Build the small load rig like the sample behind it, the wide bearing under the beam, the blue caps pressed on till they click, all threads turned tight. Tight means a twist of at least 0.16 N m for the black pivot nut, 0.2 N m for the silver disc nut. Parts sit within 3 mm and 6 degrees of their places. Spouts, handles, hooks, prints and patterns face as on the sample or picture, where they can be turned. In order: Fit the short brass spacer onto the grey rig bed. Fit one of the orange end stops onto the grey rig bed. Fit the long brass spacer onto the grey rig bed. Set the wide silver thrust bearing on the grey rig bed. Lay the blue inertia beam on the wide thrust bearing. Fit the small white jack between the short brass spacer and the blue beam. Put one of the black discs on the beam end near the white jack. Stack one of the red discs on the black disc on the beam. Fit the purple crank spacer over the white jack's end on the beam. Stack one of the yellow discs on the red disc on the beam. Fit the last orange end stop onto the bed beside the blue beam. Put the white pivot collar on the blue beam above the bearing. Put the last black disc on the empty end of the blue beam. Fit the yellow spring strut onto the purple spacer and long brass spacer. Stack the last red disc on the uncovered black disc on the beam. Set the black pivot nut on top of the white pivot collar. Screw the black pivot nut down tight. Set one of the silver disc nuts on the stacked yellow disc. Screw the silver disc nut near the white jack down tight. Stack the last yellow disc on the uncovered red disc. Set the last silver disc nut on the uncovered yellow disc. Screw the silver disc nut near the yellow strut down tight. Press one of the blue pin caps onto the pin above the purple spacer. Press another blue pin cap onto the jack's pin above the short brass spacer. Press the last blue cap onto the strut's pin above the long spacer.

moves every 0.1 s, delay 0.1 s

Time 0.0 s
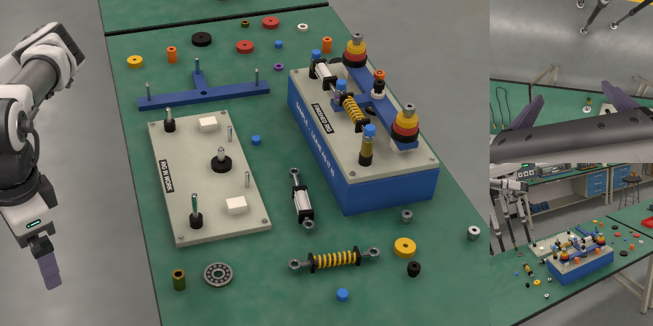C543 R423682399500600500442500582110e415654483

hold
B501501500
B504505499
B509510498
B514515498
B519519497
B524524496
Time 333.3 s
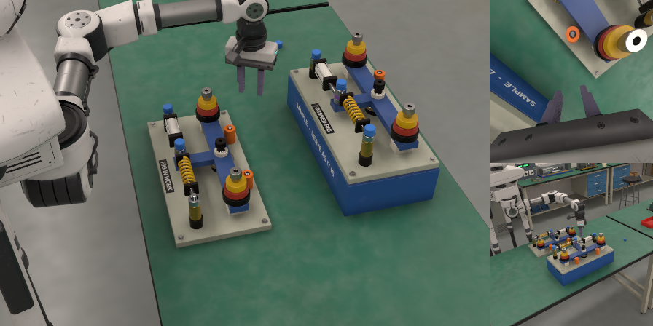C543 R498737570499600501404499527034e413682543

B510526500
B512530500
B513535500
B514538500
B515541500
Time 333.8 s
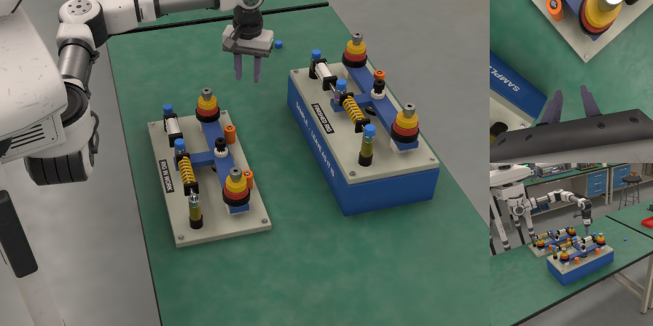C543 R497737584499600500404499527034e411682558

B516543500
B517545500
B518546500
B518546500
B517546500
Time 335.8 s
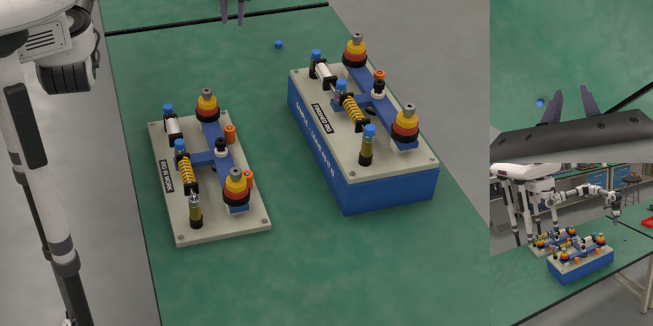C543 R487737648499600500404499527034e402682622

R502498500
R504495501
R513497503
R522502505500500500510
R535511506
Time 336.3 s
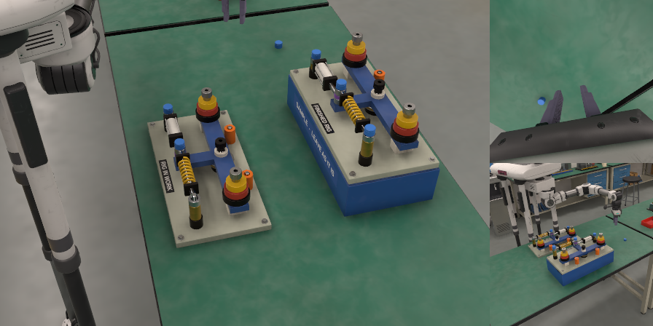C543 R489735649499600500404499527034e404681622

R543518508
R548524510
R548526510
R541526509
R531524506
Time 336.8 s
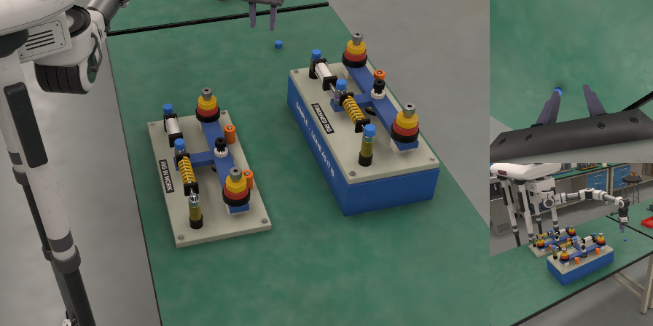C543 R510744653499600500404499527044e428686619

R518519505
R509513503
R503506501
hold
hold
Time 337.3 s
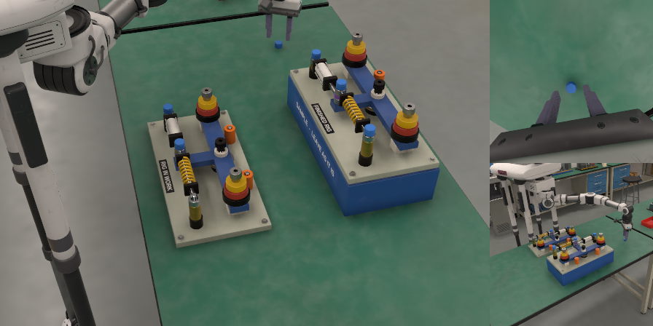C543 R519753655499600500404499527044e439691616

hold
R500503501
R500507501500500500490
R500512500
R501515500500500500478
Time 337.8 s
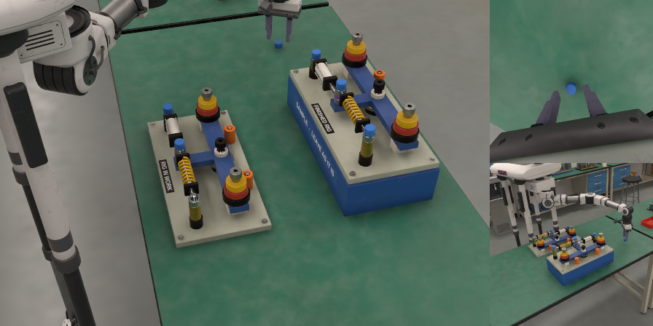C543 R519754655499600501404499527044e439692616

R500513500
R500509500
hold
hold
R500500500
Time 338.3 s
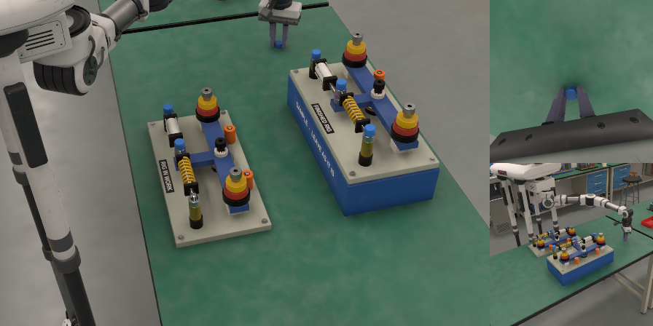C543 R519759655499600501404499527022e439694616

R500500500500500500478
hold
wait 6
R500497500
R500493499
R498486493
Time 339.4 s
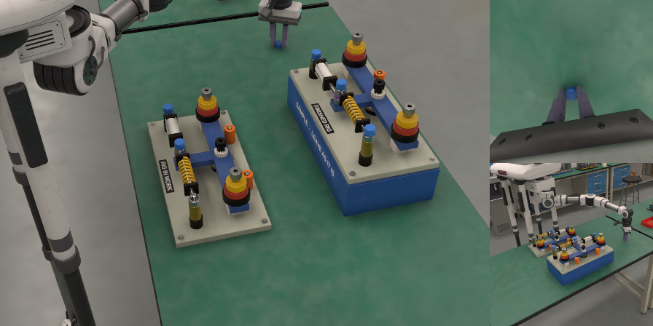C543 R519759655499600500404499527021e439694616

R495481484
R492478472
R490477462
R487478454
R486479449
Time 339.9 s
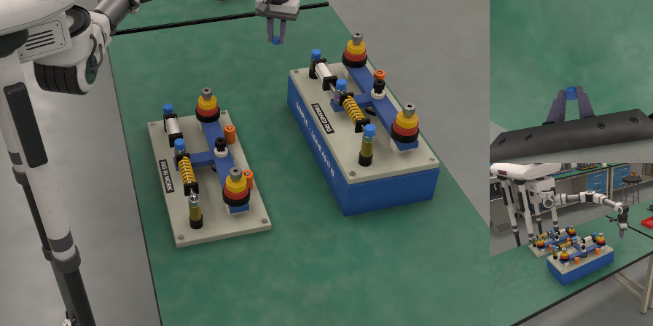C543 R517750645499600501404499527021e431689619

R485481447
R485481446
R484483446
R485485445
R485486445
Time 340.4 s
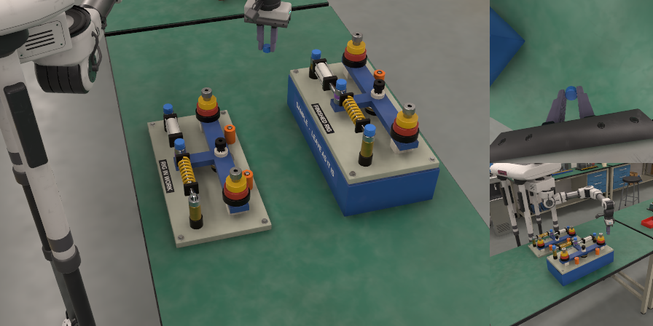C543 R509740619499600501404499527021e420682621

R485487444
R485487445e496494500
R484487445
R485487445
R485488444
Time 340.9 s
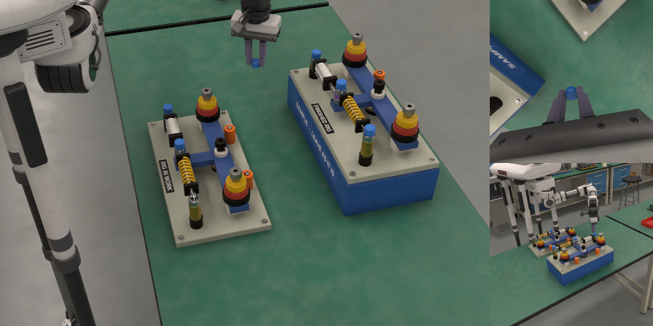C543 R502733591500600501404499527021e417678620

R485489444
R484490444
R484492445
R485494445
R485496444
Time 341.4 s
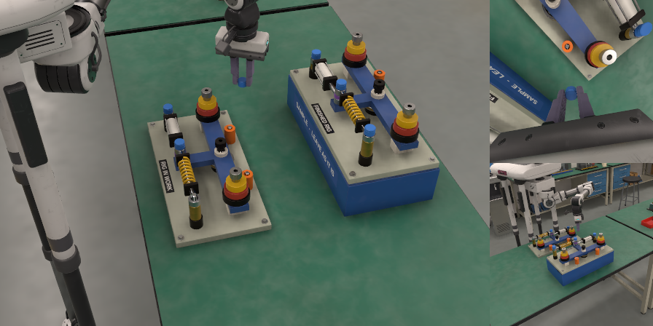C543 R494728563500600501404499527021e423672618

R484496444
R484496444
R484497444
R484497444
R484497444
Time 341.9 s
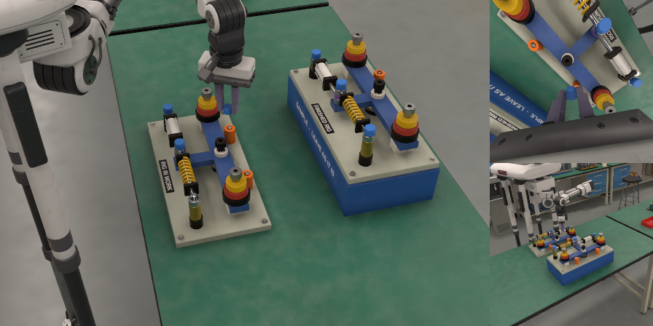C543 R486726535500600501404500527021e439665611

R485498444e547496471
R484501444e551506467
R484503445e549502461
R484504445e545496455
R485504446e546506453
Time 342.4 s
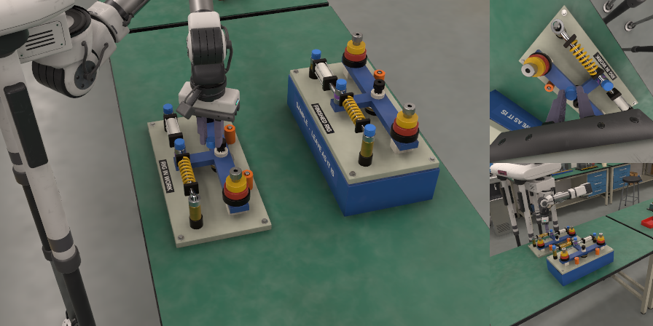C543 R478725507500600501404500527021e463662595

R486506449e542510452
R489509458e531505458
R491511469e520500467
R494509481
R498508491
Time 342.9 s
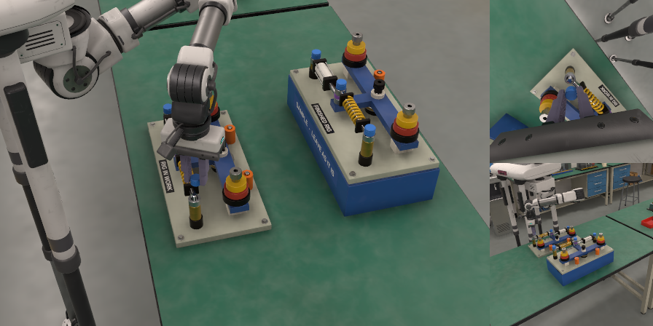C543 R471729484500600501404500527021e481663573

hold
R500502500
hold
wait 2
R500501500
R500503500
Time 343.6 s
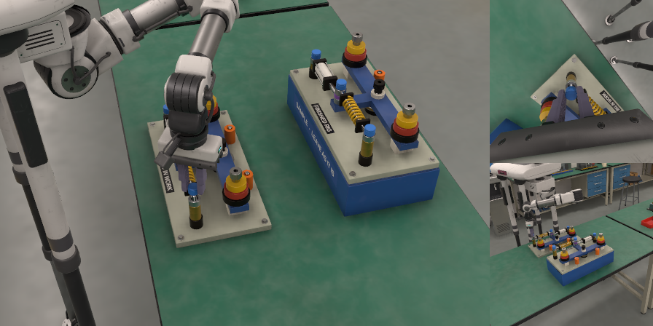C543 R471731481500600500404500527021e482664570

R500506500
R500507500
R499507500
R499506500
R500505500
